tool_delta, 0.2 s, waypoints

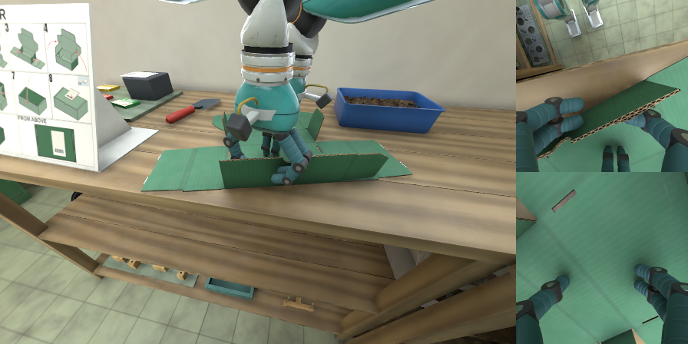R 53 220 374, -9 100 2, -45 -2 -89, 83, tips 0 -51 145, 12 49 146, -12 50 147. L 9 199 232, -1 100 0, -89 -1 46, 43, tips 0 32 130, 12 -28 131, -12 -29 131. Base. Head 4 40. Camera 239, 0 65 76, 100 0 0

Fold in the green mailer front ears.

R500500512503499501499t500500500i500500501m500500500 L499504501500500512496t500497499i500500500m500502499 B500500500 E500499
